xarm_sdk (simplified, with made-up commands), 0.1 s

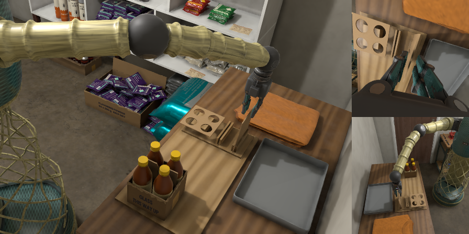R 1010 -261 209, -2 2 -100, 69 -72 -2, 24. Camera 377 -1167 1051, 26 71 -66, 96 -27 9
arm.set_servo_cartesian([1010.5, -261.5, 208.8, -178.6, -0.1, 43.7])
arm.set_gripper_position(179)

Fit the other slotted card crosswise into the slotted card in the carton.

arm.set_servo_cartesian([1010.8, -261.9, 192.3, -178.7, 0.0, 43.7])
arm.set_gripper_position(182)
